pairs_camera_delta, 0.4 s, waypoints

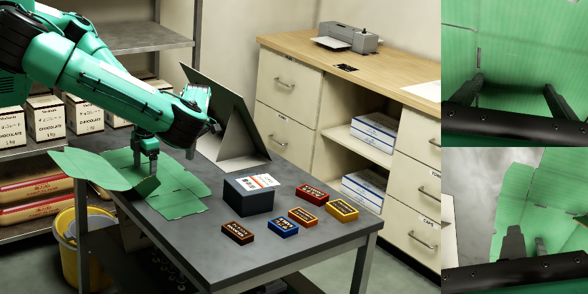R -95 26 1881, -12 83 54, -55 39 -74, 0. L -247 72 1977, -6 90 42, 55 38 -74, 100. Base. Camera 1763, 6 -91 -42

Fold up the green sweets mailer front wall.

R: position x=+34 y=-13 z=+53 rotation rx=-9.6 ry=+21.6 rz=+7.9 | L: position x=-4 y=+13 z=+8 rotation rx=-0.2 ry=-0.1 rz=+0.2 grip=+1 | base forward=+0 left=+0 turn_left=+0.0
